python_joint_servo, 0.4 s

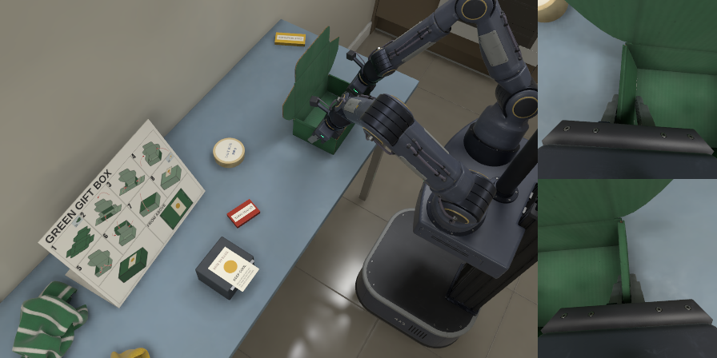R joints -27 47 -18 104 -51 14 58, 548 -103 29, 44 1 -90, 3 -100 0, 9. L joints 0 45 16 106 -84 34 80, 544 117 34, 44 1 -90, 2 -100 0, 28. Torso joints 517. Base. Camera 138 986 1284, 30 -44 -85, -83 -56 0
right.servo_j([-0.468, 0.817, -0.318, 1.819, -0.883, 0.252, 1.007])
right.gripper.move(0.009)
left.servo_j([-0.006, 0.779, 0.275, 1.846, -1.458, 0.589, 1.400])
left.gripper.move(0.028)
torso.move(0.517)
base.move(0.000, 0.000, 0.000)

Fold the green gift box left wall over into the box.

right.servo_j([-0.468, 0.821, -0.318, 1.817, -0.885, 0.249, 1.006])
right.gripper.move(0.005)
left.servo_j([0.016, 0.779, 0.263, 1.852, -1.470, 0.566, 1.393])
left.gripper.move(0.013)
